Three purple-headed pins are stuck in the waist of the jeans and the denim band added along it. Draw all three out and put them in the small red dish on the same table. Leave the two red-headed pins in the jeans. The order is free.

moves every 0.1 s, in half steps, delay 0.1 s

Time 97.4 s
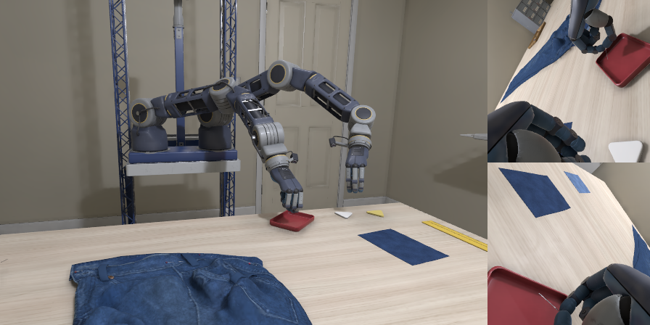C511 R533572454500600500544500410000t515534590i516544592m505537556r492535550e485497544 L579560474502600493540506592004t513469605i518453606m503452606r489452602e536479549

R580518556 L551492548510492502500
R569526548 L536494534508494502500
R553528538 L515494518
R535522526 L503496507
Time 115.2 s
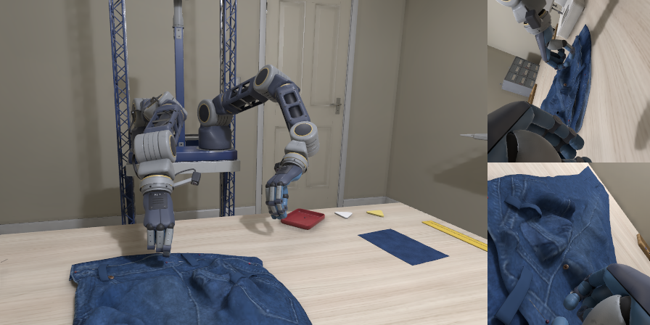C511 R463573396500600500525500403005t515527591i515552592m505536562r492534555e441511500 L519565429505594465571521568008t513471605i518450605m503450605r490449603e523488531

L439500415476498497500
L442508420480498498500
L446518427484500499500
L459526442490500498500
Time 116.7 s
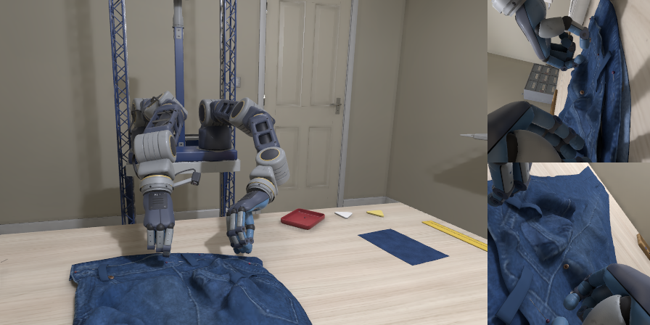C511 R463573397500600500525500403005t515527591i515552592m505536562r492534555e442510500 L500571400508585447571533563008t513471605i518450605m503450605r490449603e504514516

R497526503 L500522502
R499522504 L498518502
R499518504 L498512502
R498512502 L498512502
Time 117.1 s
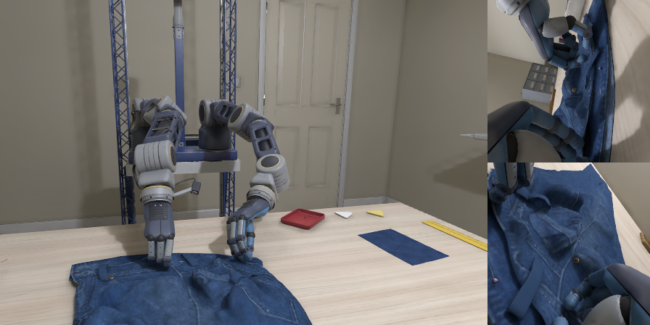C511 R463579397500600500525500403005t515527591i515552592m505536562r492534555e441514500 L500576400508585447570533563008t513471605i518450605m503450605r490449603e503518516

R500504502 L500506502
hold
Lt501502500
R500500502i500500499 Lt501503501
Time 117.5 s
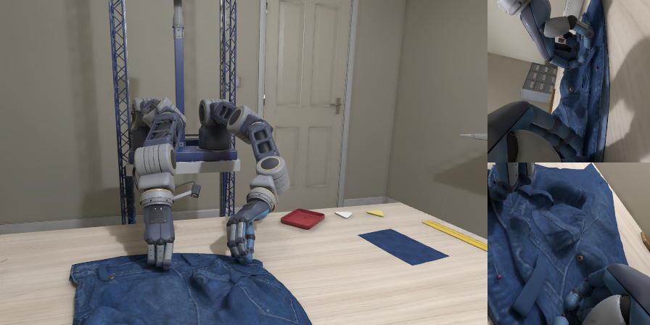C511 R463580397500600500525500403005t515527590i515552592m505536562r492534555e440515500 L500577400508584447571533563006t512469604i518450605m503450605r490449603e502520516

Lt502504501
hold
Rt500504500i501495500
Lt503504501
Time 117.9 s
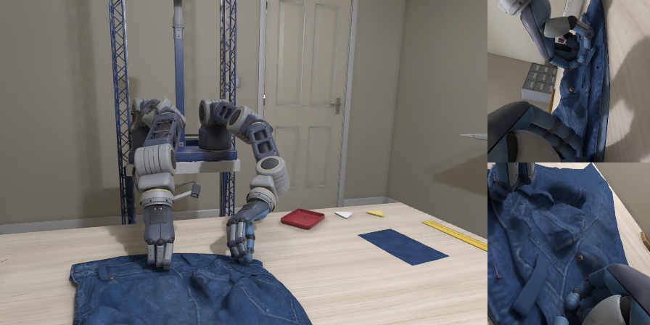C511 R463580397500600500525500403005t515527590i515552591m505536562r492534555e440516499 L500577400508584447571533563007t512470604i518450605m503450605r490449603e502520516

Lt503505501
Rt500503500i500495500
hold
Rt500503500i500495500 Lt503505501
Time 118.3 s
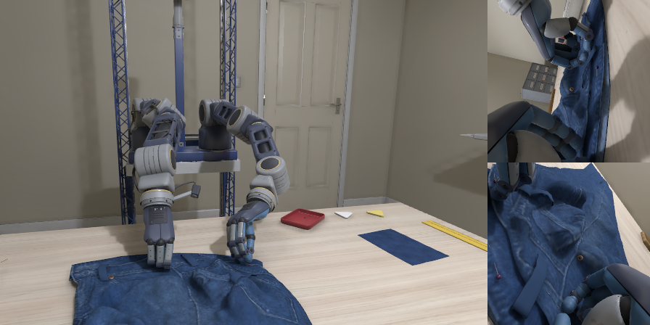C511 R463580397500600500525500403000t515531590i516546592m505536562r492534555e440516499 L500577400508584447571533563007t512470604i518450605m503450605r490449603e502520516

Rt500503500i501495499
Rt500503500 Lt503505502
Rt500500499i500498499 Lt504506502
Rt501503498i501496497m500500498r500500498
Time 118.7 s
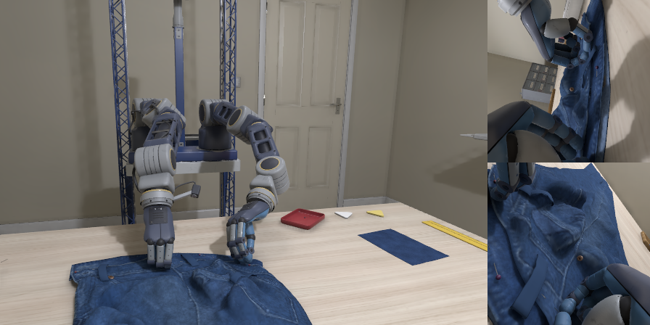C511 R463580397500600500525500403000t514532591i516544592m505536562r492534555e440516499 L500577400508584447571533563007t512470604i518450605m503450605r490449603e502520515

Rt501504498i501495497m500500497
Rr500500497
Rm500500497
Rr500500498
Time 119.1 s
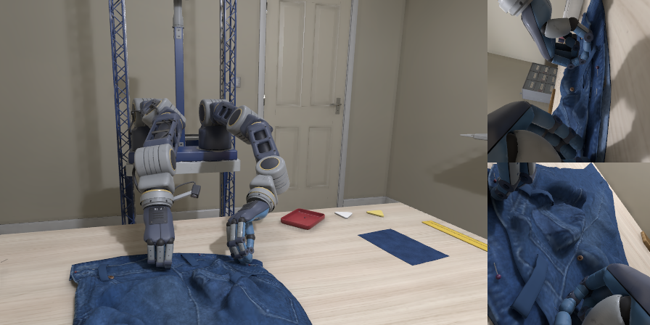C511 R462580397500600500525500403000t515532590i516543592m505537559r492534552e440516499 L500576400508584447571533563008t512471604i518450605m503450605r490449603e502520515

Rm500500497r500500498 Lt504507502
hold
Rm500500498r500500498
Lt504507501
hold
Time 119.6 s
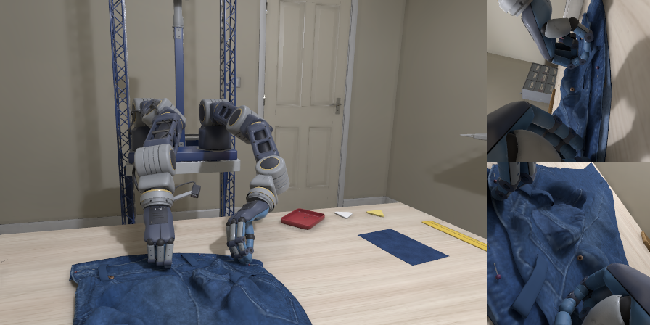C511 R463580397500600500525500403000t515532590i516543592m506537556r492534550e440516499 L500576400508584447571533563008t512471605i518450605m503450605r490449603e502520515

R496494501m500501499r500501499
R492492500
R486492499
R482492500 Lt504507502
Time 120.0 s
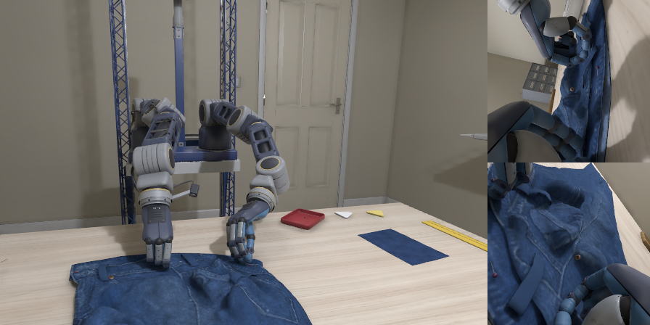C511 R462580396500600500525500403000t515532590i516543592m506538555r492535549e440515499 L500576400508584447571533563008t512471604i518450605m503450605r490449603e502520515

R478492499
R478492497 Lt505508502
R476492497
R476492497
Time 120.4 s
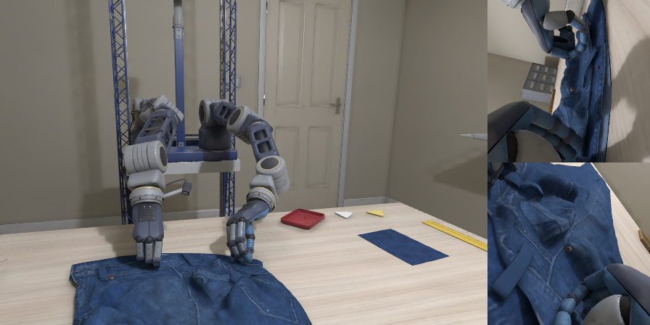C511 R457579395500600500525500403000t515532590i516543592m506538555r492535549e439513499 L500576400508584447571533563008t513471604i518450605m503450605r490449603e502520515

R478486497
R482480498
R488472499
R492472500
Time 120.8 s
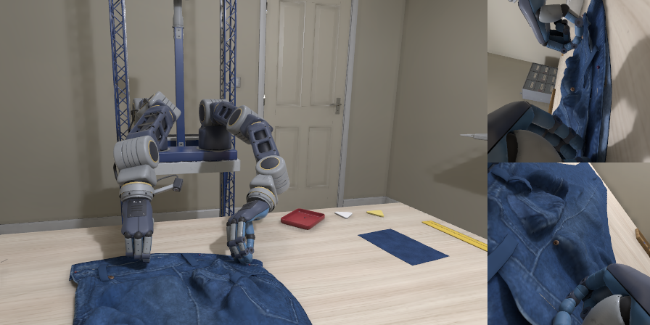C511 R453576395500600500525500403000t515532590i516543592m506538555r492535549e437511498 L500576400508584447571533563008t513471605i518450605m503450605r490449603e502520516

R496480501 Lt504508501
hold
hold
hold
R520486519 L504478511
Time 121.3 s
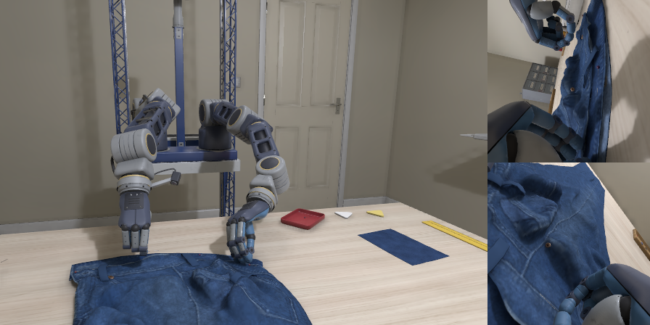C511 R452573394500600500525500403000t515532590i516543592m506538555r492535549e436509498 L500576400508584447571533563009t513472604i518450605m503450605r490449603e502520515

R543476536i500496498e556456526 L514452519t504507502
R565470549t500503499i500497498e571450542 L540448541t501503501
R572474556m500500501 L560466564502500500500t497495500e576424545
R581478563500498500500r500500501 L574476575508498502500t497493499
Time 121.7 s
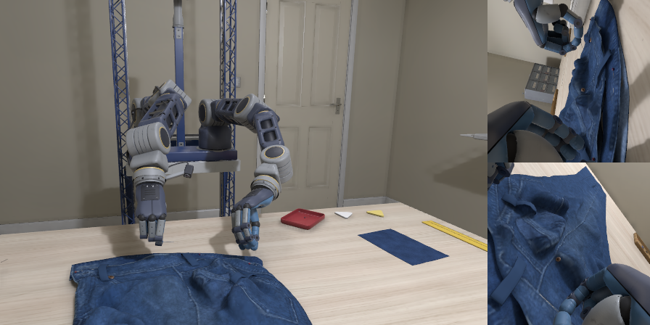C511 R460569400500600500525500403000t515532590i516543592m506538554r492535549e446501503 L504570404508584447571533563016t516478606i518450605m503450605r490449603e510509519

R582486565 L575482578514496503500t497494499
R582494567500496500500m500499501 L577488578518496504500
R584498567500494500500t500502499 L579488579519496506500
R584498565500494500500 L577488578517496506500
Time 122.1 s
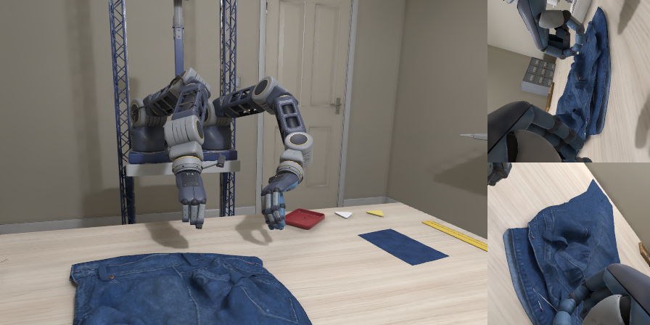C511 R478566414500600500526500404000t515532590i516543592m506537555r492535550e459492514 L520566421508589455569528567009t513472605i518450605m503450605r490449603e523495529

R584498565500494500500m500500501r500500501e551494550 L577488578518496504500
R582498565500494500500e550498552 L578488576518496502500
R582498565500494500500e546500551 L578486576518494504500
R582498565500494500500e540502550 L577488578518494504500
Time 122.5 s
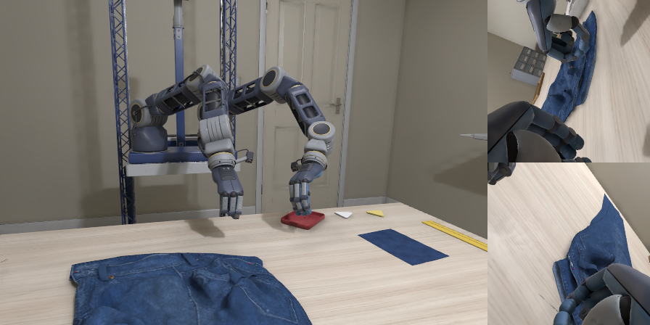C511 R496566428500600500531500405000t515532590i516543592m506537556r492535550e470489526 L537564438506594467565521573009t513471605i518450605m503450605r490449603e530487538

R584500565500494500500e538508549 L577488578518496504500
R584498565500494500500e538510553 L578486576518496504500
R582498565500492500500e536514551 L578486576518496504500
R582500565500494500500 L576488576518496504500
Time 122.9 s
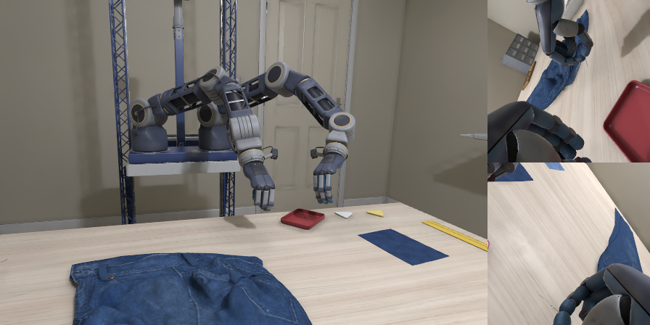C511 R515566442500600499535499406000t515532590i516543592m506537557r492535551e479489537 L555562455504598479562514577009t513471605i518450605m503450605r490449603e534482545

R583504563500494500500 L578488576518496504500
R579516560500494500500 L574488575518496504500
R568524556500494500500 L569490570516496503500
R554528544 L555492557514496503500
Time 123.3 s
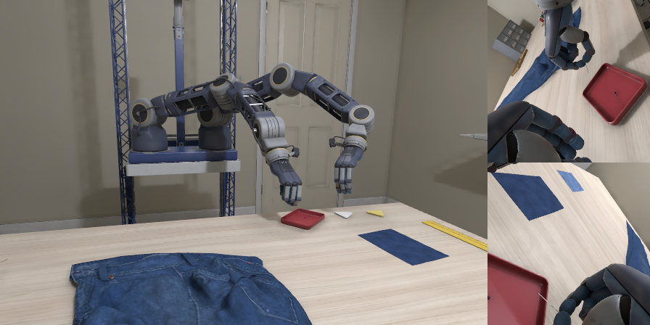C511 R533568455500600500540500408000t515532590i516543592m506537557r492535551e486494547 L571560472501600492559505580009t513471605i518450605m503450605r490449603e539483550

R538524531500496498500 L542494544510498502500
R519516516 L522494523506500499500
hold
R500498502
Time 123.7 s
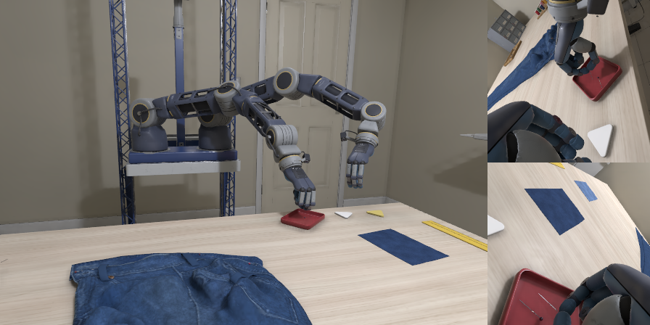C511 R541574462500600500542500409000t515532590i516543592m506537557r492535551e488500550 L581559481500600500558500582009t513471605i518450605m503450605r490449603e542486552

hold
L498498502
hold
R496496499
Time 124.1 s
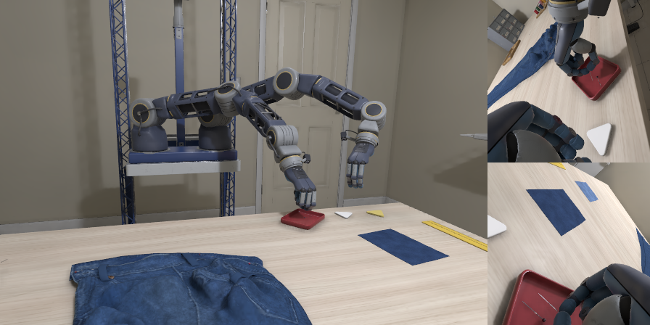C511 R542574462500600500542500409000t515532590i516543592m506537557r492535551e488500551 L581559481500600500558500582009t513471605i518450605m503450605r490449603e542486552

R496496499
hold
hold
R498512500
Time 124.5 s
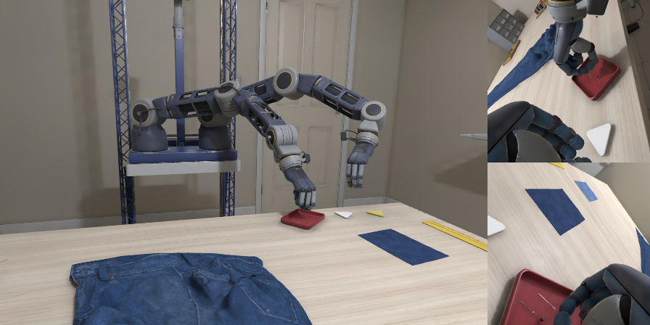C511 R541574462500600500542500409000t515532590i516543592m506537557r492535551e488500550 L581559481500600500558500582009t513471605i518450605m503450605r490449603e542486552

R497526497
R497526497
R498518500
hold
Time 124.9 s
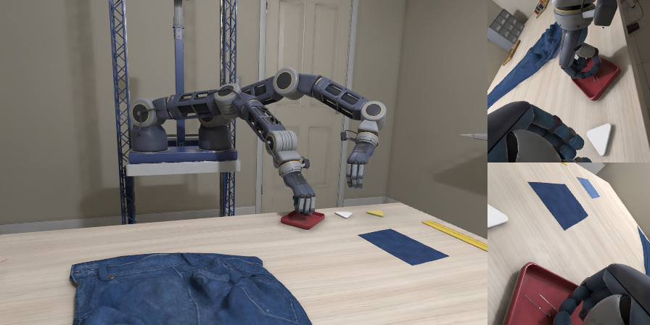C511 R541578461500600500542500409000t515532590i516543592m506537557r492535551e488502549 L581559481500600500558500582009t513471605i518450605m503450605r490449603e541486552

R498502502
hold
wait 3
R502496502
hold
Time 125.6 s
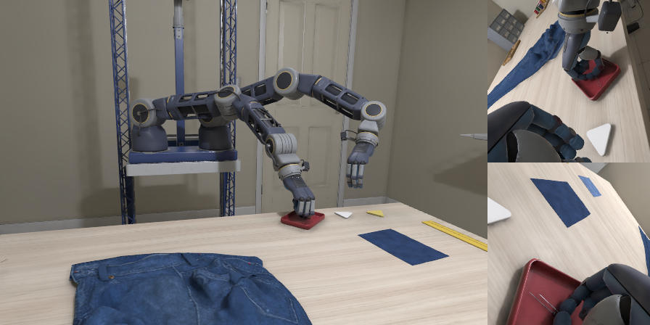C511 R541580461500600500542500409000t515532590i516543592m506537557r492535551e488503549 L581559481500600500558500582009t513471605i518450605m503450605r490449603e541486552

R499498504
hold
hold
hold
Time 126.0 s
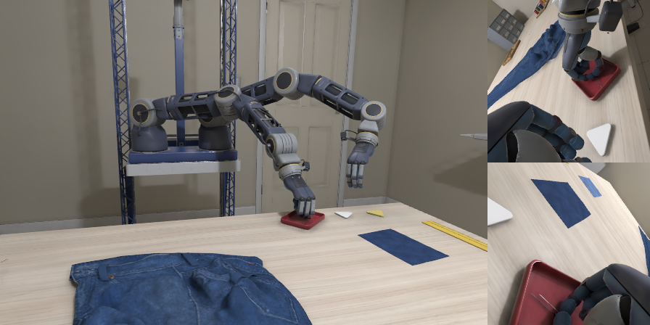C511 R541579462500600500542500409000t515532590i516543592m506537557r492535551e488503549 L581559481500600500558500582009t513471605i518450605m503450605r490449603e541486552

Rt499501499i500499499
Rt501500500i500499500
Rt500498500i500502500
Rt500495500i499504500
Rt500493500i499509500m500500501r500500501
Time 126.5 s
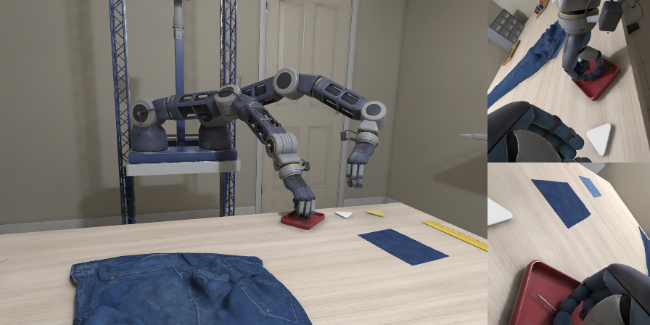C511 R541579462500600500542500409000t515532590i516544592m506537557r492535551e488503549 L581559481500600500558500582009t513471605i518450605m503450605r490449603e541486552

Rt500496500m500499503r500499503
Rt500499500r500499504
Ri500501500m500500504
hold
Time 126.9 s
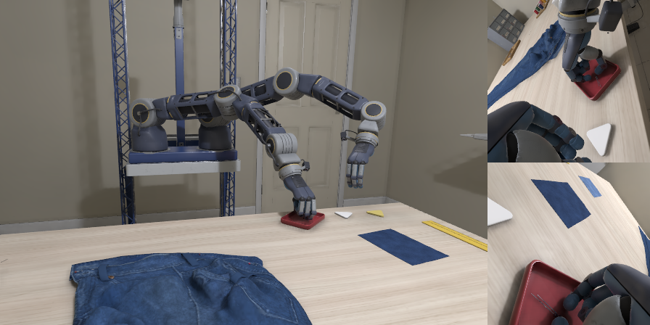C511 R541579462500600500542500409005t515526590i515552592m506536559r492534553e488503549 L581559481500600500558500582009t513471605i518450605m503450605r490449603e541486552

Rr500500501
R498482500
R495456497e501484506
R477444483500502500500m500500501e496474499 L488498491496500499500
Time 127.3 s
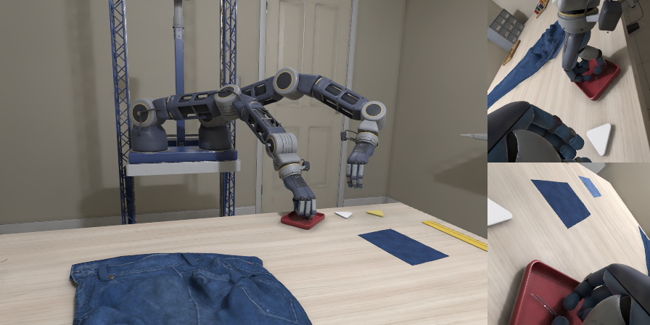C511 R541578462500600500542500409005t515527590i515552592m506536562r492534555e488502549 L581559481500600500558500582009t513471605i518450605m503450605r490449603e541486552

R449454460500506500500e486468481 L469500473492502498500
R427470439500510500500e476470462 L449502454488504497500
R418484433500512500500e475482456 L433502440484504497500
R414490432500514500500 L425502431480504496500
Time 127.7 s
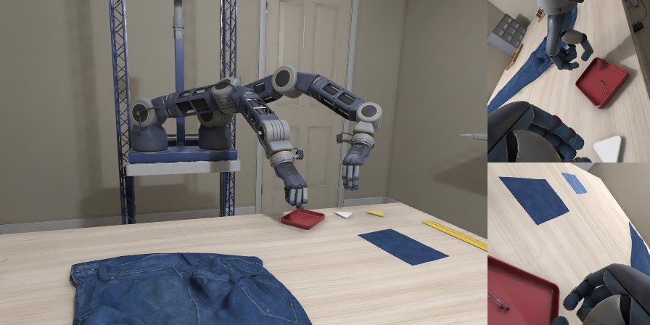C511 R532569454500600500538500408004t515527590i515552592m506536562r492534555e485496546 L575559475501600495559503581009t513471605i518450605m503450605r490449603e540484551

R417492431500514500500 L423504430480504496500
R417494431500514500500 L423504430480506496500e477496475
R417494431500514500500 L422502428480506496500e477502473
R417492431498514500500 L424502428480504496500
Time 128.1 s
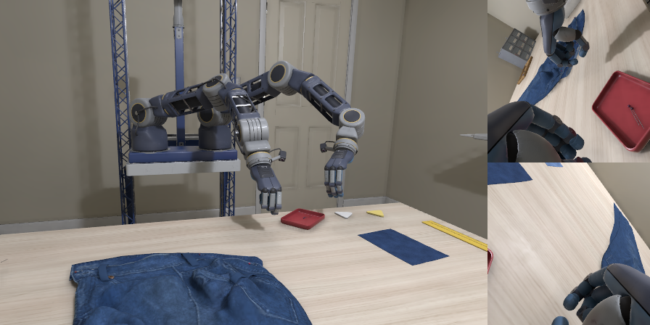C511 R514568438500600500529500404004t515527590i515552592m506536562r492534555e479495535 L559561459504598481562513577009t513471605i518450605m503450605r490449603e536481547

R417492431498514500500 L423504430480504496500
R417494431500514500500 L422504428480506496500
R414496432500514500500 L424506428480506496500
R418504435500514500500 L423504430480504496500
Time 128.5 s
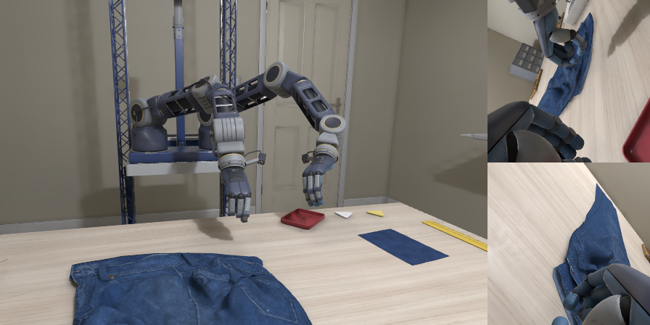C511 R497567423500600500518500402004t515527590i515552592m506536562r492534555e471497524 L542562443506594467565521573009t513471605i518450605m503450605r490449603e532484541

R425516439500512500500 L423504430480504496500
R437530450 L424504428480506496500
R453532461498502500500 L424506428480506496500
R472524478 L423506428482504496500
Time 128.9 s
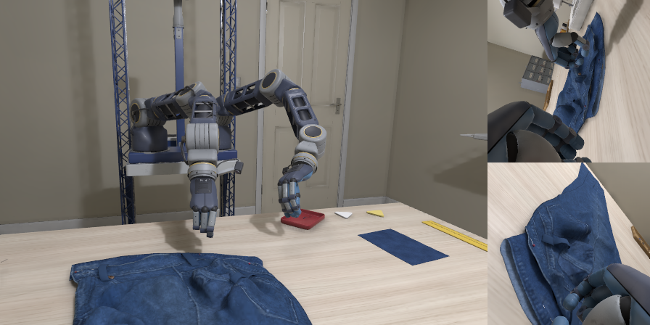C511 R481571410500600500511500401004t515527590i515552592m506536562r492534555e461504513 L526563427507589454569529566009t513471605i518450605m503450605r490449603e528491535

R487510493 L423506428486502497500
L425510431
L430518434
L442524445498500500500
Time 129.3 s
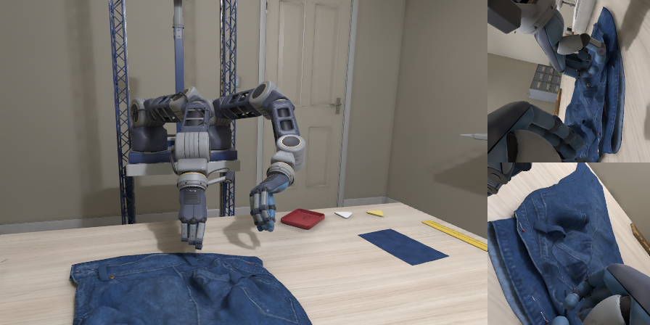C511 R477574406500600499510499401004t515527590i515552592m506536562r492534555e458507510 L510565410508584446571533562009t513471605i518450605m503450605r490449603e518502524

L456528460
L473522476
hold
hold
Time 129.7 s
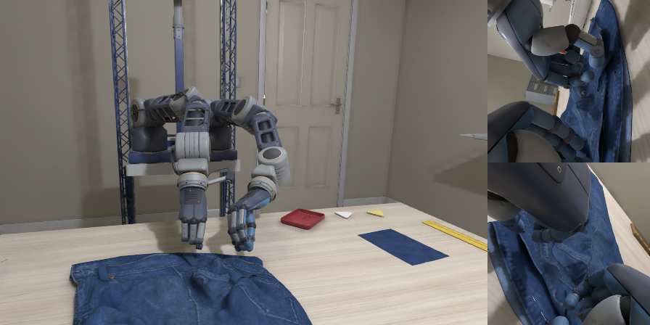C511 R477574406500600499510499401004t515527590i515552592m506536562r492534555e458506510 L500571401508584446571534562009t513471605i518450605m503450605r490449603e505514517

hold
R498508502 L497508503
R497520503e502520500 L497520503
R499524504 L499522504
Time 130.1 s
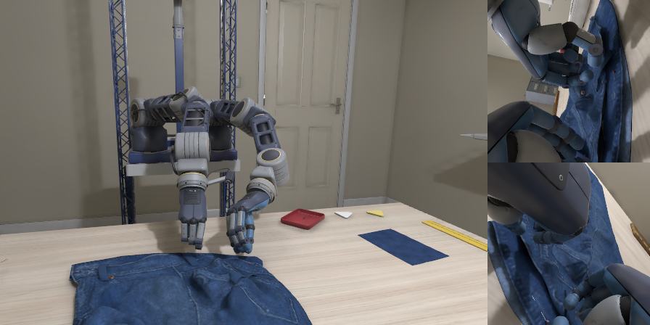C511 R477575406500600499510499401004t515527590i515552592m506536562r492534555e458507510 L500572400508583445571534562009t513471605i518450605m503450605r490449603e505514516

R501522504 L499518504
R498514502 L500514502
R498510502 L500510502
R500506502 L499506504
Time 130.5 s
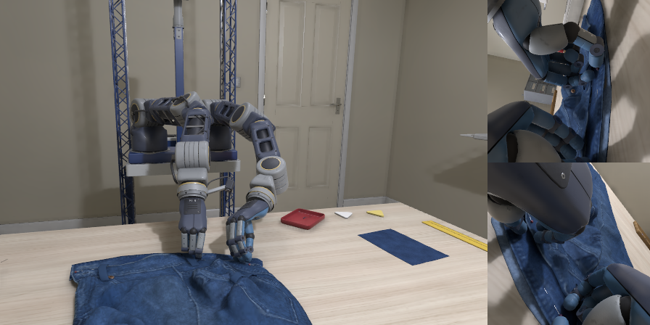C511 R477580407500600499510499401004t515527590i515552592m506536562r492534555e458510510 L500576400508583445571534562008t512471605i518450605m503450605r490449603e504518516

Lt501502500
hold
Lt502503501
Rt500504500i500495500 Lt502504501
hold
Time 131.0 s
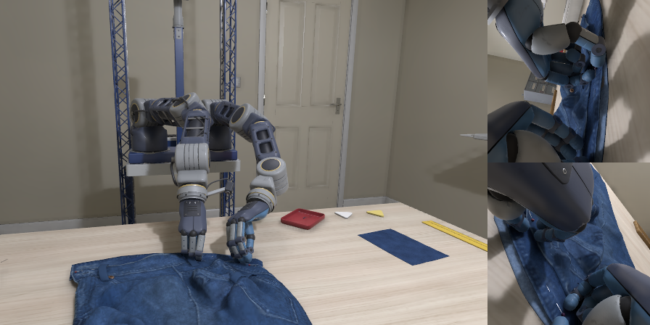C511 R477581407500600499510499401004t515527590i515552592m506536562r492534555e458511510 L500577401508583445571534562007t511469604i518450605m503450605r490449603e504519516

Rt500504500i501495500 Lt503504501
Rt500503500i501495500 Lt503505501
Rt500503500i501495500
Rt500503500i501495499
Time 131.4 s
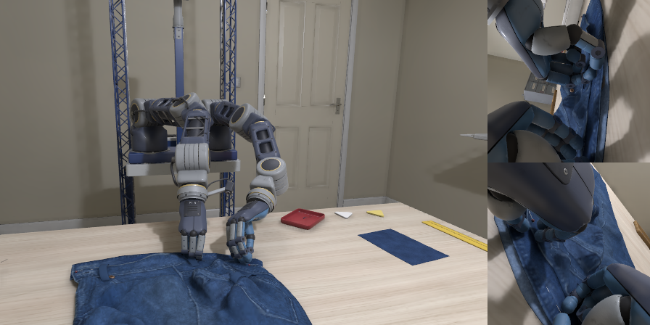C511 R477581407500600499510499401000t515531590i516547592m506536562r492534555e458511510 L500577401508583445571534562007t512470604i518450605m503450605r490449603e504519516

Rt500503500i500495499
Rt500500499i500499499 Lt503505502
Rt500503498i500496498m500500498r500500499
Rt501504497i501495497m500500497r500500497 Lt504506502
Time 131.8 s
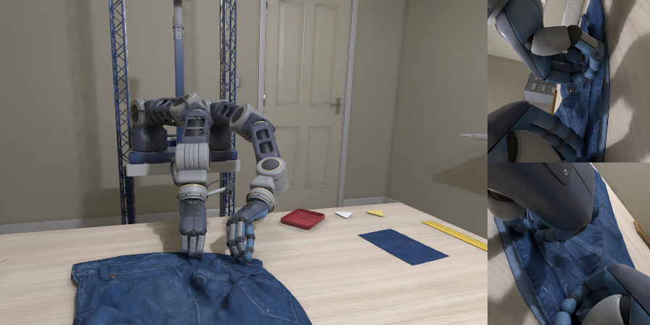C511 R477580407500600499510499401000t514532591i516544592m506536562r492534555e458511510 L500577400508583445571534562007t512470604i518450605m503450605r490449603e504519516

hold
Rm500500497
Rm500500497r500500498
Rr500500498 Lt504507502
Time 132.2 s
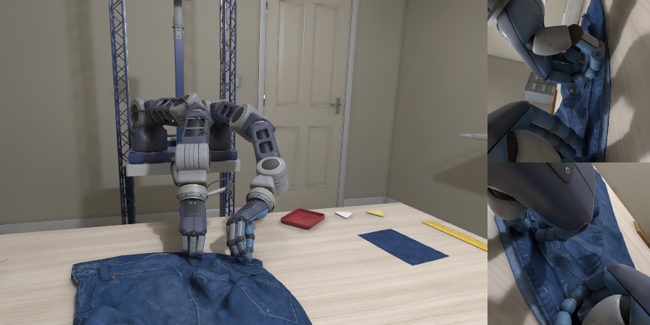C511 R477581407500600499510499401000t515532590i516543591m506536559r492534552e458511510 L500576400508583445571534562007t512470604i518450605m503450605r490449603e504519516

Rm500500497r500500498
hold
Rm500500498r500501498 Lt504507501
R500498502
